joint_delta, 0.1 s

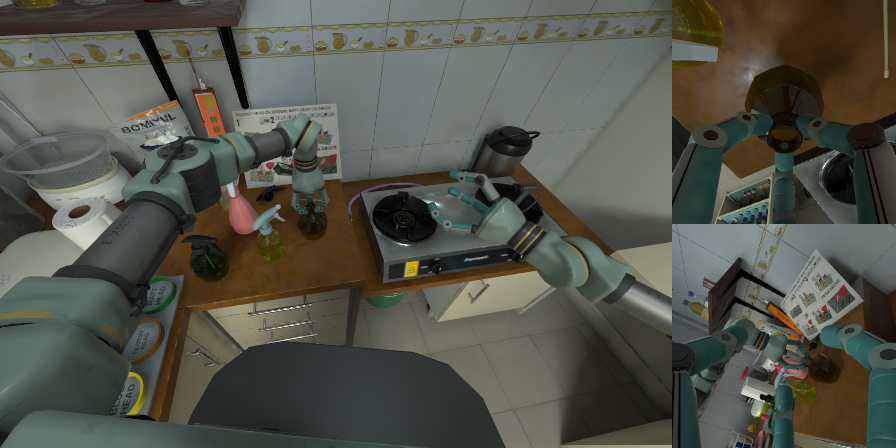R joints 35 67 -54 116 -121 -7 12, 540 -206 299, 71 71 0, -2 2 -100, 72, tips 0 -44 147, 38 22 147, -38 22 147. L joints 83 13 -96 50 -119 95 23, 640 124 127, 0 0 -100, 97 24 0, 24, tips 0 21 146, 17 -10 146, -17 -9 146. Torso joints 500. Base. Head 5 49. Camera 106 4 672, 65 5 -75, 8 -100 0

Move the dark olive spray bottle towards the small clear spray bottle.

R500500500500500499500501t500500500i500500500m500500500 L497499500498499497501485t500486494i480511489m517509490 B500500500
